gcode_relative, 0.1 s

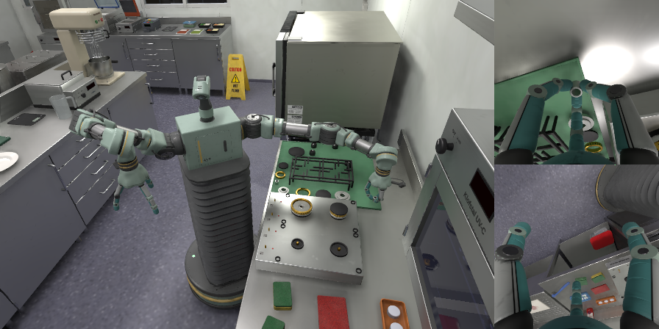R 416 -345 353, 0 0 -100, 0 100 0, 142, tips 0 -82 147, 71 41 147, -71 41 147. L 495 641 62, 0 0 -100, 94 -35 0, 14, tips 0 14 146, 13 -8 146, -14 -8 146. Base. Camera 1297 -248 1080, -76 26 -60, 35 93 -5

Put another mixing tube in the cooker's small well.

T2 G91 G1 X3.5 Y-16.2 Z14.9 A0.0 B0.0 C0.0 S0.0
